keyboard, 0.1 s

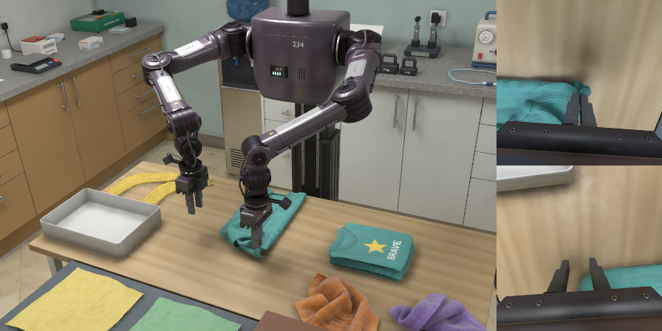R -209 888 1397, 0 100 0, 46 0 89, 32. L -24 926 1253, -3 100 -6, -46 -7 -88, 3. Base. Camera 985, -2 47 88, 100 5 0

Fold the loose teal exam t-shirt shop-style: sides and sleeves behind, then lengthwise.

L> d4 r4 w7 k1
